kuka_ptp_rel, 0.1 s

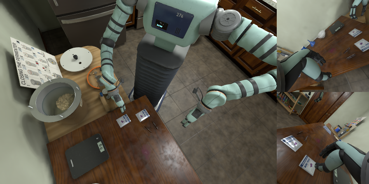R joints 26 23 -31 89 67 -61 -6, 483 -62 126, 10 16 -98, 58 79 19, 24, tips 13 21 104, 18 57 105, 3 60 105. L joints 62 87 -87 126 49 -45 78, 411 290 222, 0 0 -100, -97 26 0, 32, tips 13 -17 104, 17 -61 105, 3 -62 105. Torso joints 354. Base. Camera 686 90 868, -42 -13 -90, -44 90 7

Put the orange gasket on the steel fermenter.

R: PTP_REL {A1 -3.06, A2 1.62, A3 1.36, A4 6.48, A5 -2.39, A6 -3.98, A7 6.82}
R: GRIP(20.9)
L: PTP_REL {A1 0.01, A2 -0.03, A3 -0.01, A4 -0.06, A5 0.02, A6 0.03, A7 -0.04}
L: GRIP(32.8)
